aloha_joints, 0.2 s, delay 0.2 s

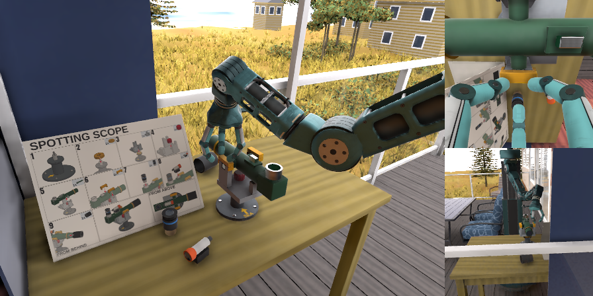R joints -25 41 77 -30 -91 -133, 592 187 209, 0 3 -100, -87 48 2, 37, tips 0 -24 152, 20 12 153, -28 16 152. Torso joints 750. Base. Camera 9 572 589, 74 -49 -46, -53 -84 4
[-0.443, 0.716, 1.341, -0.524, -1.591, -2.319, 0.25, 0.000, -0.024, 0.152, 0.020, 0.012, 0.153, -0.028, 0.016, 0.152, 0.750, 0.000, 0.000, 0.000]

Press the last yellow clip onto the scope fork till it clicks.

[-0.441, 0.707, 1.338, -0.522, -1.580, -2.315, 0.25, 0.000, -0.024, 0.152, 0.020, 0.011, 0.152, -0.028, 0.017, 0.152, 0.750, 0.000, 0.000, 0.000]
